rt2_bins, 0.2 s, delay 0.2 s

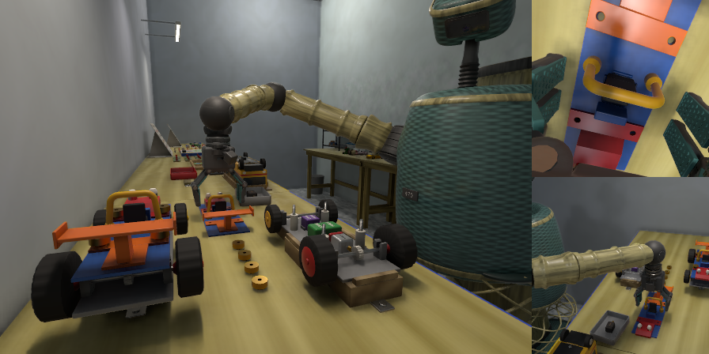R 724 -80 46, 1 0 -100, 99 10 1, 103. Camera 758 682 246, -21 -96 -18, -98 21 0

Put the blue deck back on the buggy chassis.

0 128 128 118 128 128 128 21
